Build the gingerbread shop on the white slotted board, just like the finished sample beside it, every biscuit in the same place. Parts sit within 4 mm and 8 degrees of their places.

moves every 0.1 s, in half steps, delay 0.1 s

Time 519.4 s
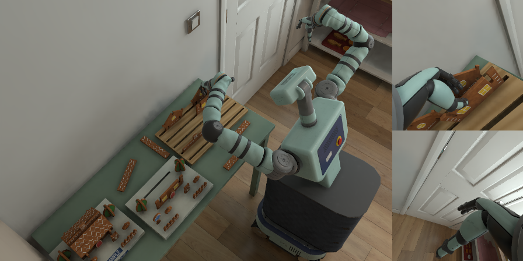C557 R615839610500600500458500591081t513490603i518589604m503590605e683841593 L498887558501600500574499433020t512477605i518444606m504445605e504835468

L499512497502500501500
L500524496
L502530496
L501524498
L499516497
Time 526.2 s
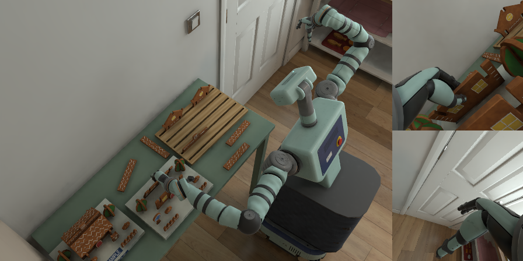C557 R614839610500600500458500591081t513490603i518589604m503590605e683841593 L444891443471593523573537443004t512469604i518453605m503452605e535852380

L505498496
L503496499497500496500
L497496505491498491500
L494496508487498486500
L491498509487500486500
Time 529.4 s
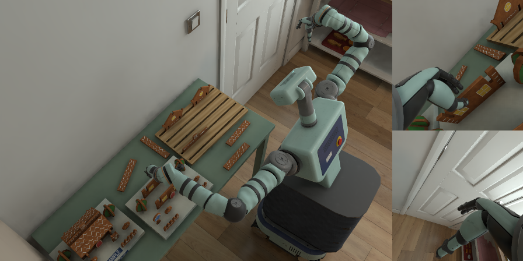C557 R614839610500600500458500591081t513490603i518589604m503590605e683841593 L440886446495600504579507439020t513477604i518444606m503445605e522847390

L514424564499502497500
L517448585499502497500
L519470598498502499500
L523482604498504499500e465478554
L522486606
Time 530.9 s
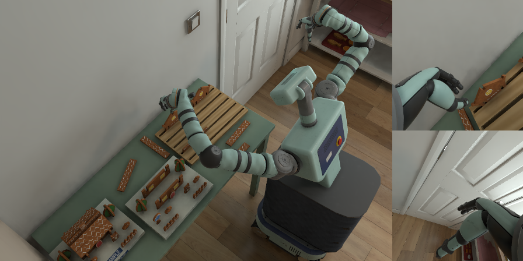C557 R615839610500600500458500591081t513490603i518589604m503590605e683841593 L454867523500600499575499433020t513477605i518444606m503445605e501833440

L505558521
L503538504
L501516498
hold
hold
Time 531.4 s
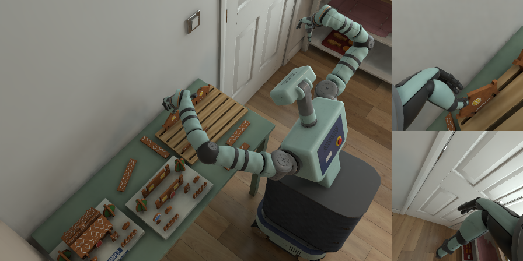C557 R615839610500600500458500591081t513490603i518589604m503590605e683841593 L455880530500600499574499433020t513477605i518444606m503445605e499837445

hold
L502498496
hold
L502502496500502500500
L503514495
L503528495
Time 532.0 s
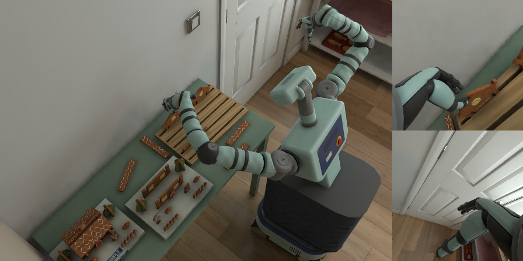C557 R615839610500600500458500591081t513490603i518589604m503590605e683841593 L455882530500600499574500432020t513477605i518444606m503445605e499838444

L505542496
L502542496
L501534498
L503520499
L503506499
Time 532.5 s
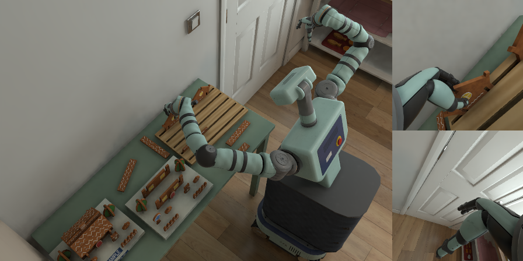C557 R615839610500600500458500591081t513490603i518589604m503590605e683841593 L456892530500600499574499432020t513477605i518444606m503445605e498842444

hold
hold
Lt500495500i500507499m501504500
hold
Lt500495500i500506500m500504500
Lt500495500i500504500m500504500
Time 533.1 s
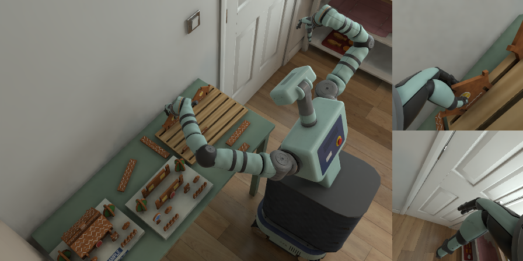C557 R615839610500600500458500591081t513490603i518589604m503590605e683841593 L456892530500600499574499432011t513473605i518450605m504448605e498842444

Lt500496500i500504500m500504500
Lt500495500i500505500m500504500
Lt499500500i500501500m500505500
Lm500505500
L502494496t500494498i499504498m500500499
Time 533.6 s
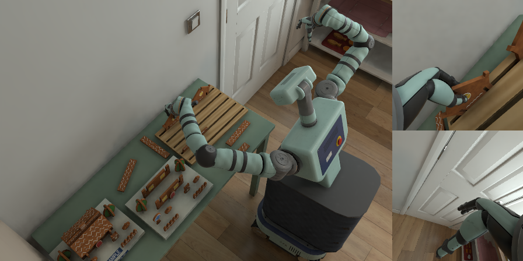C557 R615839610500600500458500591081t513490603i518589604m503590605e683841593 L456892530500600499574500432006t513471605i518453606m503453606e498842444

L502486496t501488497i499506498m500500499
L501478498t501486496i499507498
L501472498t501489497m500502499
L501456494i500508497m500504498
L500432487503496499500e510474498
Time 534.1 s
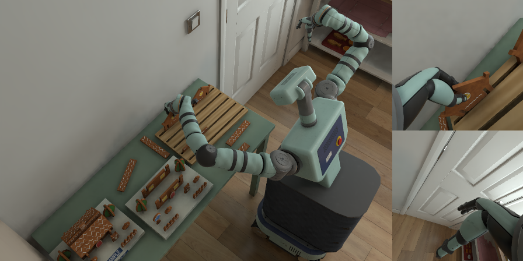C557 R615839610500600500458500591081t513490603i518589604m503590605e683841593 L456886530500600500574500432004t513469605i518453606m503452605e498840443

L496422469502488501500
L492422446500476500500
L489436429498468499500
L487456421498466499500
L484472417500464500500
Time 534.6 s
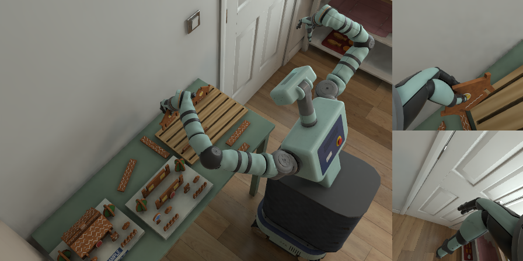C557 R615839610500600500458500591081t513490603i518589604m503590605e683841593 L454869517500600500585500448004t513469605i518454605m503452605e502833437

L484478417500462500500
L486480418498462499500
L489480418498464499500
L489480418497464501500e515492467
L486482418497462501500
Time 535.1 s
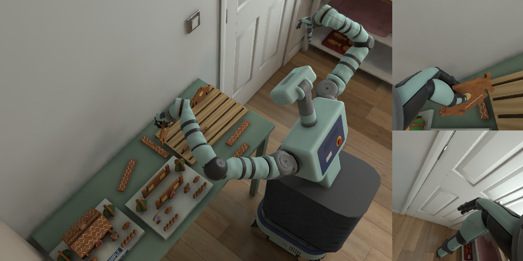C557 R615839610500600500458500591081t513490603i518589604m503590605e683841593 L449864495501600501598500480004t513469605i518454605m503452605e506831424

L486480418498462499500
L486482418498464499500
L486480418500464500500
L487480417497462501500
L487480417497462501500
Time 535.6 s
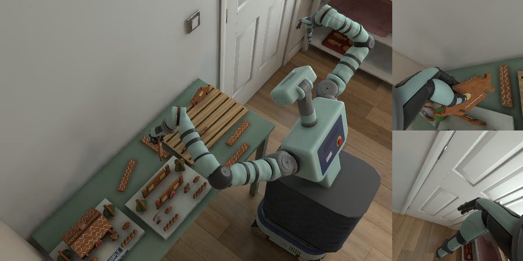C557 R615839610500600500458500591081t513490603i518589604m503590605e683841593 L445859470500600501598499519004t513469605i518454605m503452605e510831413

L486480418500464500500
L486482418498464499500
L486482418498462499500
L486480418497462501500
L487480417497462501500
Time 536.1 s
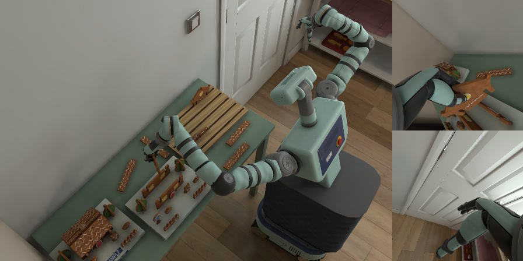C557 R614839610500600500458500591081t513490603i518589604m503590605e683841593 L441854448501600501586499552004t513469605i518454605m503452605e512832409

L489490418497462501500
L488504419497464501500t502489496
L489528431500468500500
L493558449500476500500
L498566470497486501500
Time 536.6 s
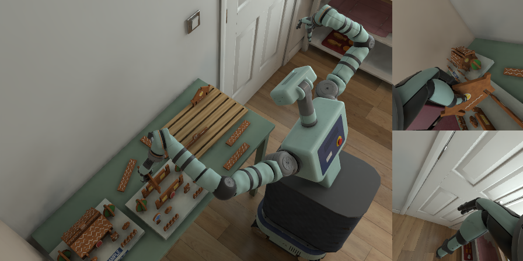C557 R615839610500600500458500591081t513490603i518589604m503590605e683841593 L437861428501600501566499575004t513469605i518454605m503452605e513836405

L500548487
L502524496
L504508500
hold
hold
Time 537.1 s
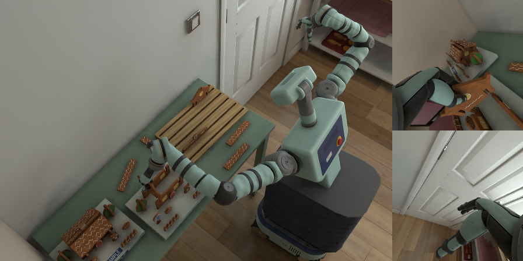C557 R614839610500600500458500591081t513490603i518589604m503590605e683841593 L437868427500600500564500577004t513469605i518454605m503452605e513839403

hold
L504500500503494504500
L506508501505488507500
L504518500
L503526499
L503528499
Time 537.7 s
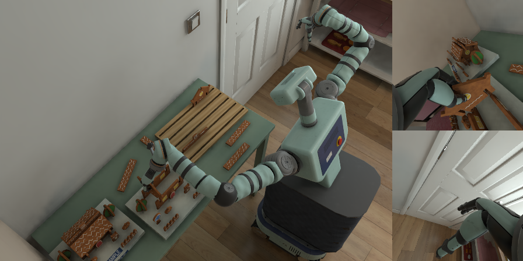C557 R615839610500600500458500591081t513490603i518589604m503590605e683841593 L437872427497600502560500580004t513469605i518454605m503452605e514840401

L503526499
L503520499
L504512500
L503508499
L503506499
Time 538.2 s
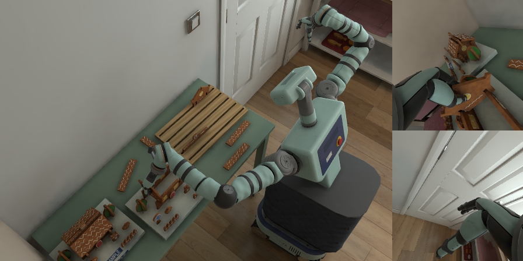C557 R614839610500600500458500591081t513490603i518589604m503590605e683841593 L437878427497600502560500580004t513469605i518454605m503452605e514841400

L503508499
L503508499
hold
L503498499
hold
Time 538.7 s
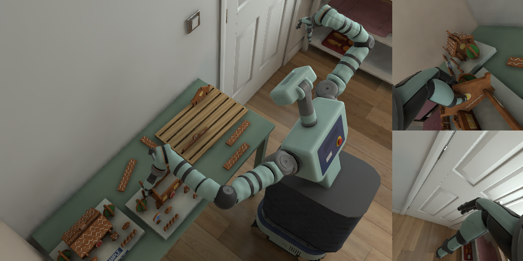C557 R614839610500600500458500591081t513490603i518589604m503590605e683841593 L437881427497600502560500580004t513469605i518454605m503452605e514842400

hold
L503504499501498503500
L503512499
L504518497
L503520499
L503518499
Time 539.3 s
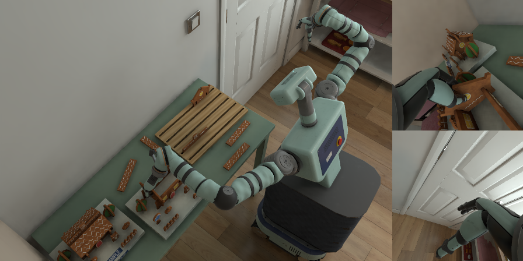C557 R614839610500600500458500591081t513490603i518589604m503590605e683841593 L438884427496600502559501580004t513469605i518454605m503452605e514843399

L503514499t502492498i499506498m500502499
L503506499t501497499i500502499m500501499
Lt500501500i500499500m500499500
Lt500501500i500498500m500498500
Lt500502500i500498500m500498500
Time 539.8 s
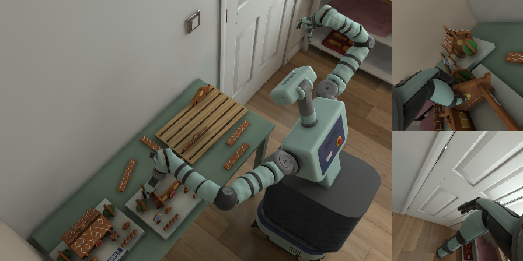C557 R615839610500600500458500591081t513490603i518589604m503590605e683841593 L438888427496600502559501580006t513471605i518453605m503451605e514843399

Lt500502500i500497500m500497500
Lt500505500i500494500m500494500
Lt500505500i500493500
hold
hold
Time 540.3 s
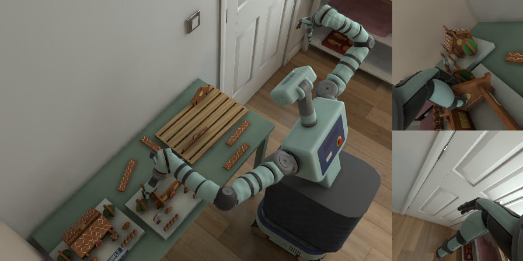C557 R614839610500600500458500591081t513490603i518589604m503590605e683841593 L438888427496600502559501580017t513476605i518446605m503445605e514843399

Li499499500
hold
L503494499
L503482499
L503466499
L504440502
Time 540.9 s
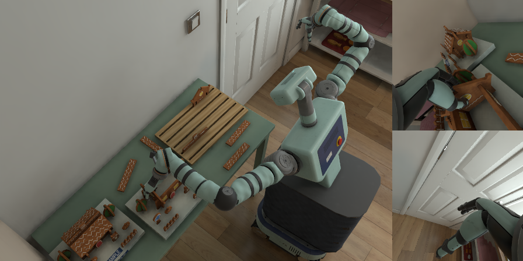C557 R614839610500600500458500591081t513490603i518589604m503590605e683841593 L438887427496600502559500580020t513477605i517444605m503445605e514843399

L506422510498504499500
L517434541498514499500
L529458574500524500500
L534480590500530500500e494480520
L538492596498534499500e492480523
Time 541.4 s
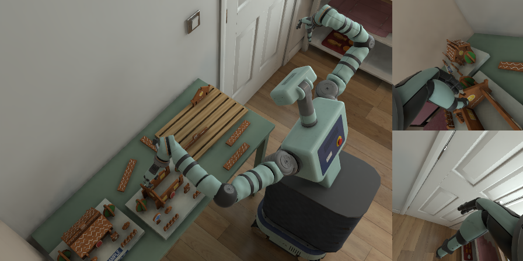C557 R615839610500600500458500591081t513490603i518589604m503590605e683841593 L442871439496600502570501572020t513477605i517444605m503445605e513839403

L539496599498534499500e490480528
L537500598500534500500
L537500598500534500500
L540498597501534498500
L540498597501534498500
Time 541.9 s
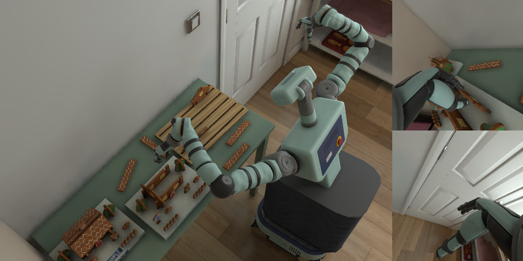C557 R615839610500600500458500591081t513490603i518589604m503590605e683841593 L452871466497600501589502546020t513477605i517444605m503445605e510834411

L539498599501536498500
L539500599503536499500
L537500598502534501500e488480554
L537498598500534500500
L537498598501534498500
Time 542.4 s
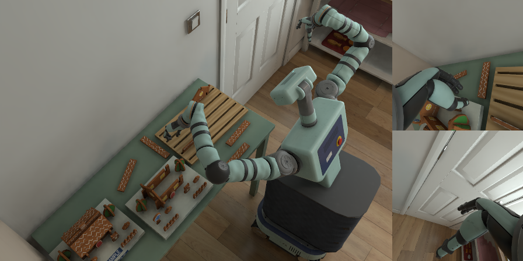C557 R615839610500600500458500591081t513490603i518589604m503590605e683841593 L462871494498600501599502514020t513477605i517444605m503445605e507828425

L537500598501534498500
L537500598502534501500
L537500598503536499500
L540500597501536498500
L538498596502534501500
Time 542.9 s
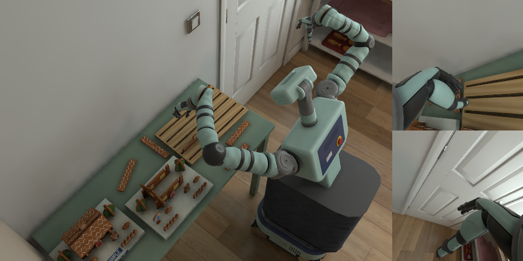C557 R615839610500600500458500591081t513490603i518589604m503590605e683841593 L472872521499600501598501481020t513477605i517444605m503445605e504827443

L537498598502534501500e499508572
L537500598503534499500e503508576
L537500598503534499500
L536498595502536501500
L534500594502534501500
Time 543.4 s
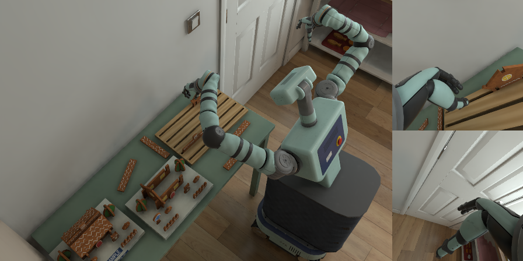C557 R615839610500600500458500591081t513490603i518589604m503590605e683841593 L481872546500600501589501454020t513477605i517444605m503445605e505829459

L531514584503530499500
L528528568503526499500
L515532541502516501500
L504530513
L500516500
